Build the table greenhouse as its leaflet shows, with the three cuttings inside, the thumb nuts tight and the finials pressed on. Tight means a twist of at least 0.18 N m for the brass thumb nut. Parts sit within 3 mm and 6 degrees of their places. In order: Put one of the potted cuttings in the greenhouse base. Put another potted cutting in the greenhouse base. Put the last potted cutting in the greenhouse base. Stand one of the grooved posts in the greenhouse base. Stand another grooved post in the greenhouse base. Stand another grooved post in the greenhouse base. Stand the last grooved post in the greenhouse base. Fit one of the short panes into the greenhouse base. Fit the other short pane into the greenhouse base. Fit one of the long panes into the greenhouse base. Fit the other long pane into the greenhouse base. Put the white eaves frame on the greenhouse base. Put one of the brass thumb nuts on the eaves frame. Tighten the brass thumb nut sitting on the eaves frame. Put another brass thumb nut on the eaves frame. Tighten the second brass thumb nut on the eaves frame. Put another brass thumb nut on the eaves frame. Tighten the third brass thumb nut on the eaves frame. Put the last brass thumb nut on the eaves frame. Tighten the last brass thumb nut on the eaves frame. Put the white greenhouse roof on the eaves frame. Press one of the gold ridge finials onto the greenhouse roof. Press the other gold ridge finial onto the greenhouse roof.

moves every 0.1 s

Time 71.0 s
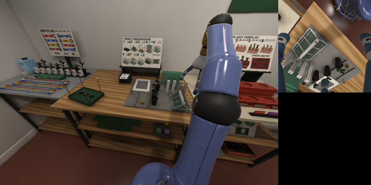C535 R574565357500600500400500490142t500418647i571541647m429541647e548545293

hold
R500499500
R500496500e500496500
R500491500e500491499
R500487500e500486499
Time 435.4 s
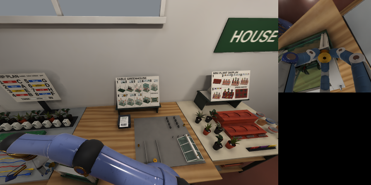C535 R380658295500600501461500592021t500481646i516510646m485510646e460589282

R500500498500554500500
R500500498500554501500
R500500498500553501500
R500500498499553501500
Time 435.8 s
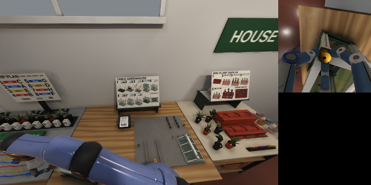C535 R380658295500600501539500592021t500480646i516510646m486510646e459589280

R500500498499554500500
R500500498500554500500
R499500498500554500500i489492494m510490493
R499500499500554501500
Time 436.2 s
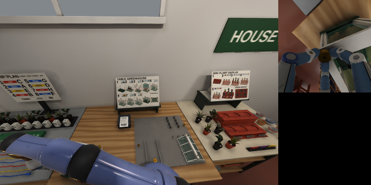C535 R380658295500600500594500534021t500480646i516510646m486509646e459589277

R499500499500550501500
R500500499500531500500
R499500499500511500500
hold
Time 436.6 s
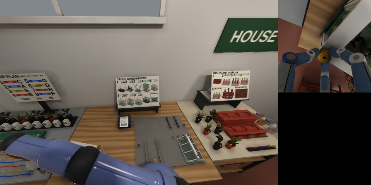C535 R379658295500600500600500497021t500480646i516510646m486509646e459589276

hold
R500500500500500500500
hold
hold
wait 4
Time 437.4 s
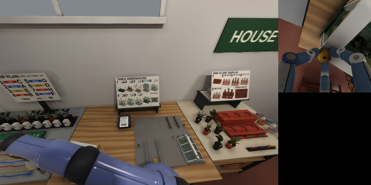C535 R380658295500600500600500497021t500480646i516510646m486509646e459588276

hold
Ri490492495m509491495
R500500500500498500500t500504498i495496498m505496498
R499500500500495500500t500499500i500500501m500501500
R499500500500494500500i501500500m499501500
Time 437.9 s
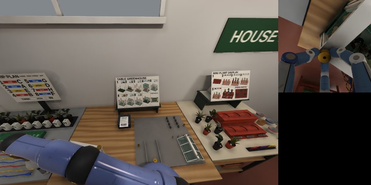C535 R379658295500600500600500501023t500479646i517511647m485510646e459589276

R500500500500491500500t500498500i502500500
R500500500500475500500t500498500i502501499m498500499
R500499500500457500500t500497500i502501499m498501499
R500500500500448499500t500499500
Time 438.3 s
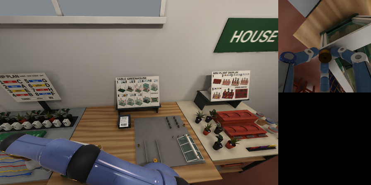C535 R379658295500600500593500537027t500477647i519512646m483510646e459589277

R500500500500446499500m499501500
R501500500500446500500
R501499500500446500500i501500500m498501501
R501499499500446500500t500499500
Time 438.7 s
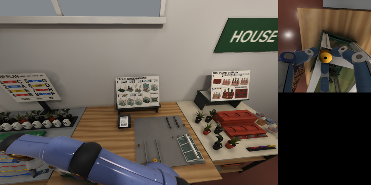C535 R379658294500600500528500596029t500477646i520512646m481511646e459589279

R500500500500446499500
R500500500500446499500m498501500
R500500500500447500500
R500499500500447500500m499500500
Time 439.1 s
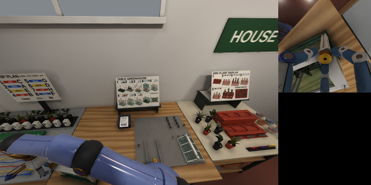C535 R380658294500600500450499587032t500476647i520512646m479512646e460589281

R500499500500446500500
R500500500500446499500
R501500500500446499500
R501500500500447500500
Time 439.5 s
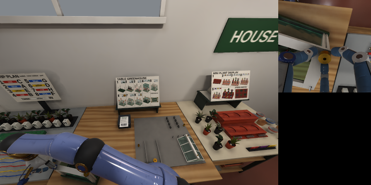C535 R380658294500600500403500524032t500476647i520512646m479512646e460590283

R500500500500447500500
R500499500500446500500
R500500500500446500500
R500500500501446500500
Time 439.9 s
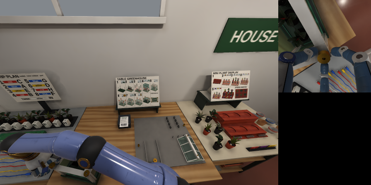C535 R379658294499600500411499455032t500476647i520512646m479512646e461590285

R501500500501447499500
R501500500500447499500
R500500500500446500500
R500499500500446500500
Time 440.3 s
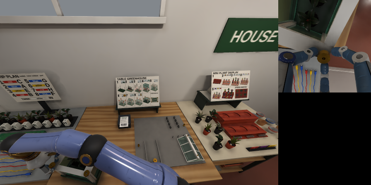C535 R380658294500600500480500402032t500476647i520512646m479512646e461591287

R500499500500446500500
R500500500500446500500
R500500500501447500500
R501500500501447500500
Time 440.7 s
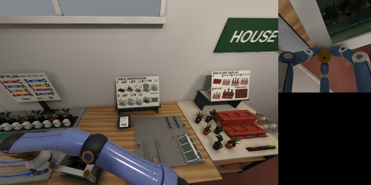C535 R380658294500600500557500418032t500476647i520512646m479512646e461592289

R501500500500446500500
R500500500500446500500
R500499500500450500500
R500499500501469500500
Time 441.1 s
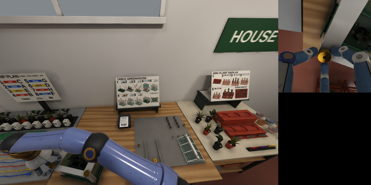C535 R380658294500600500598500478032t500476647i520512646m479512646e461593291

R500500500500489500500
R500500500500498500500
hold
Rt500503500i498499500m502499500
R500499500500503500500t500505500i497498500m504498500
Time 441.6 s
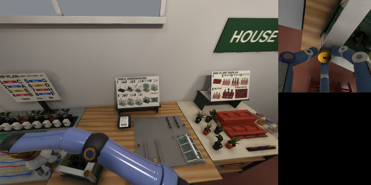C535 R380658294500600500598500483031t500476647i520512646m479512646e461593291

R500499500500505500500
R501499500500505500500t500505500i497498500m504498500
R501499500500508500500t500499500i501500500m504498500e500501502
R500500500500526500500t500500499m504498500
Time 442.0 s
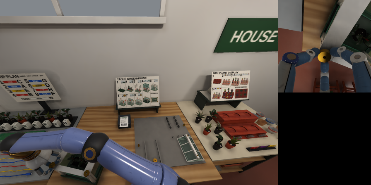C535 R380658294500600500597500474024t500479647i519510647m484509646e461593291

R500500500500544500500t500500499m504498500
R500500500500552500500t500503499i497499499m502498499
R500500500500554500500t500507498i492496497m506495496
R501500500500554500500t500511496i488494495m510493494
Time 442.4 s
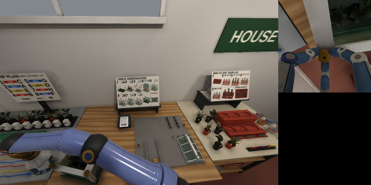C535 R379658294500600500563500423024t500479647i518510646m485509647e461593289

R501499500500554501500t500512495i488494494m511492493
R501499500500554501500i489494495
R501499500499554500500
R501499500499554500500t500510496i491494496
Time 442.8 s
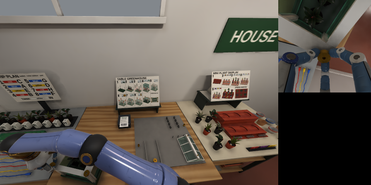C535 R379658294500600500478500403021t500480646i516509645m486510646e461591287

R501499500500554500500
R501499499500554500500
R501499499500554500500
R502499499499554500500
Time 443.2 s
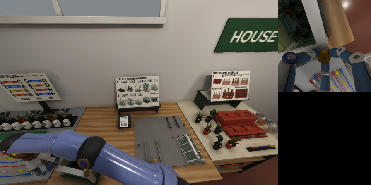C535 R379658294500600501414500449021t500481646i516509646m486510646e460590285

R502499499499554500500
R501499499500554500500
R501499499500554500500m510490494
R501499499500554501500i490494495m511489493
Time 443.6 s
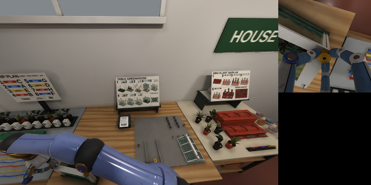C535 R380658295500600500404500527021t500482646i516510646m486511646e460590283

R501499498500554501500
R501499498499554500500
R501499498499554500500m510489494
R501499498500554500500
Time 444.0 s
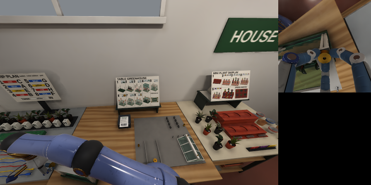C535 R380659295500600500454500589021t500482646i516510646m486511646e460589281

R501499498500554500500
R500499498500554500500e501500498
R500499498500554501500
R500499498500554501500
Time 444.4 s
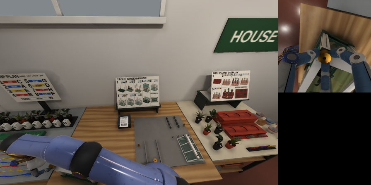C535 R379659295500600500533500595021t500482646i516510646m486510646e459589279

R500499498500554500500
R500500499499554500500
R500500498500553501500
R500499498500553500500
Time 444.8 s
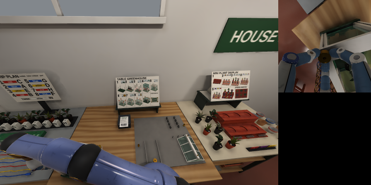C535 R379659295500600500591500542020t500482646i516510646m486510646e459589277

R500499499500550500500
R500500499500532500500
hold
R500499499500502500500
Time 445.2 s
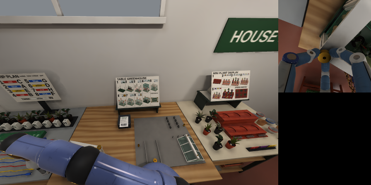C535 R380659295500600500600500495020t500481646i516510646m486510646e458589276

hold
hold
R500499499500497500500t500507497i492496496m507492495
R500500499500495500500t500503499i497499499m502497499
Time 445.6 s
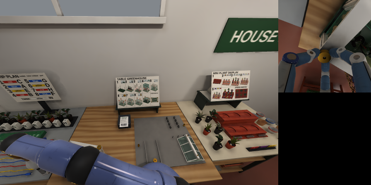C535 R380659295500600500600500495020t500481646i516510646m486510646e459589276

R500500499500494500500t500499500i501500500m499500500
R500499499500491500500t500499500i501500500m499501500
R500500500500474500500t500498500i501500500m498501500
R500500500500457500500t500498500i501500500m498501500
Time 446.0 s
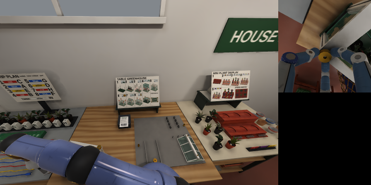C535 R380659295500600500599500516025t500479647i519511646m485511646e459589276

R500500500500449500500t500497500i502501500m498501500
R500499500500447500500t500498500
R500499500500447500500
R500500500500446500500m499501500
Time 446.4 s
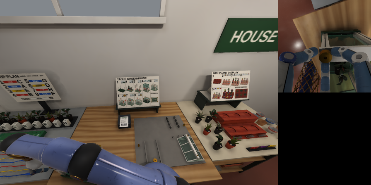C535 R379659294500600500566500575029t500476647i520512647m483512647e459589279

R500500500500446499500m497501500
R501500500500447499500
R501500500500448500500m498500500
R500499500500447500500
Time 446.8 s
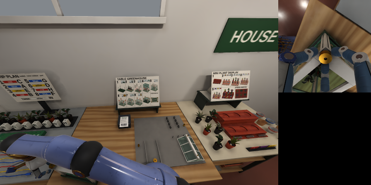C535 R380659294500600500483500599031t500476647i521512647m480513647e460589281

R500499500500447500500
R500500500500447500500m499500500
R501500500500447500500
R501500501500447499500
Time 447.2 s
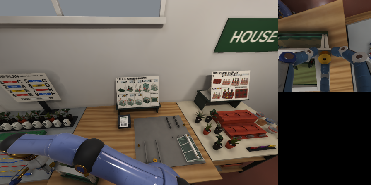C535 R379659294499600500417500556031t500476647i521512647m480512647e460589283

R500500500500447499500
R500500500500447500500
R501500500501447500500
R500499500501447500500
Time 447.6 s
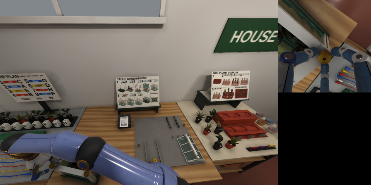C535 R380659294500600500402500480032t500476647i521512647m479512647e460590285

R500499499500447500500
R500500500500447499500
R500500501500447499500
R500500500500447500500
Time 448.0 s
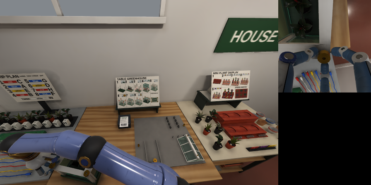C535 R379659294500600500446500416032t500476647i521512647m479512647e460591286

R501500500500447500500
R501499500500447500500
R500500500500447500500
R500500500501447500500
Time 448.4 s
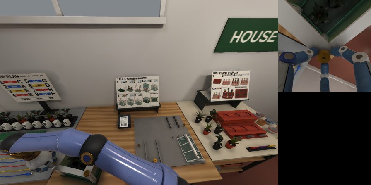C535 R380659294500600500522500402032t500476647i521512647m479512647e461592288

R500500500501447500500
R500500500500447500500
R500500500500447500500
R501499500500451500500e500504507
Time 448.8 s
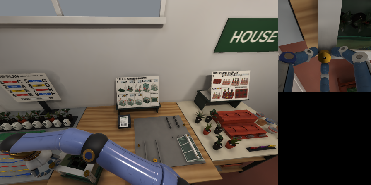C535 R380659294500600500585500448032t500476647i520512646m479512647e461593290

R501499499500469500500
hold
R500500500
hold
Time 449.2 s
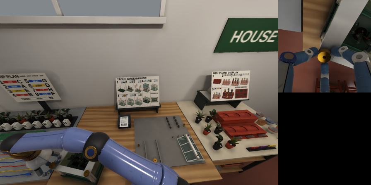C535 R380659294500600500596500473032t500476647i520512646m479512647e461593291

Rt500503500i498498500m502498500
R500499500500502500500t500505500i496497500m504497500
R500499500500504500500t500505500m504497500
R500500500500505500500t500506500i496498500m505497500
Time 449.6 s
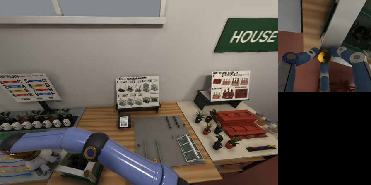C535 R380659294500600500595500469024t500480647i518510647m483510647e461593291

R500500500500509500500t500500499i498499500m505498500
R501500500500525500500i500500499m505498500
R501500500500543500500t500507497i493497497m505497497
R500499500500551500500t500515494i485492492m512492492
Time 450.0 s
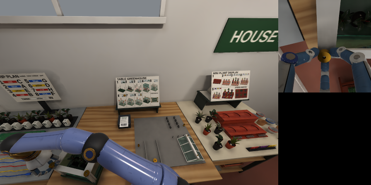C535 R380659294500600500572500430022t500480647i517510646m485509647e461593290

R500499500500553500500t500522490i478488487m519488487
R501499500500553500500t500522490i477486486m520486486
R502499500500553500500i478486486
R501498499500553500500t500520490m521488486
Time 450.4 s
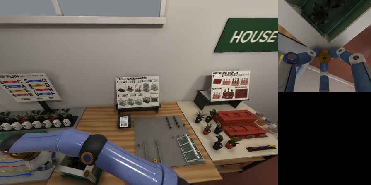C535 R380659294500600500510500401019t500482647i515510646m485507646e461592288

R501498499499553500500i480485487
R501499499499553501500
R501499499500553501500
R501498498500553500500
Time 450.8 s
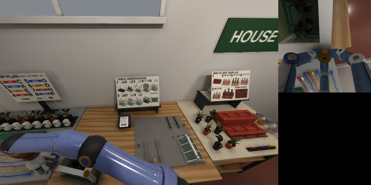C535 R379659295500600501429500430019t500482647i515510646m485508646e461591286

R501498498499553500500i481484487m522488486
R501498498499553500500
R501498498499553501500
R501498498500553501500
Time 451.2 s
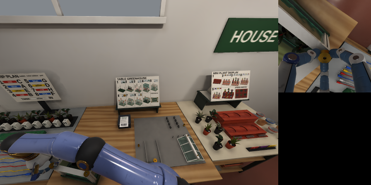C535 R380659295500600500400500502019t500482647i515510646m485508646e460590284

R501498498500553500500
R500498498499553500500i481483486m522488486
R500498498500553501500
R500498498500553501500
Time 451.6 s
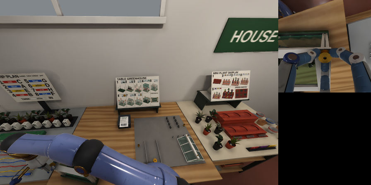C535 R380659295500600500424500565020t500482647i516509646m486509646e460590282

R500498498500553501500
R499498498500553501500
R500498498500553501500i478487486m519483486
R500498499500553501500t500518491i477491487m517480486
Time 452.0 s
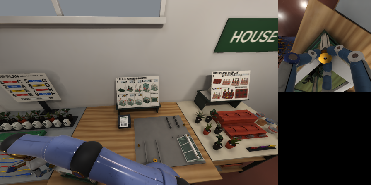C535 R380659294500600500504500600019t500484646i518503645m489514646e460589280

R500498499500553500500i475494487m516477485
R500498499500553500500
R500498499500553500500i474496487m515476485
R501498499500553501500
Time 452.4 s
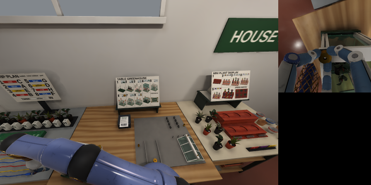C535 R379659294500600500574500568019t500484646i518503645m489514646e459589278

R501498499500553501500i474498487m514474485
R501498499500553500500i473499487m513473485
R501498499500550500500t501518491i472500487
R501498499500532500500t501518491i472501487m513472485
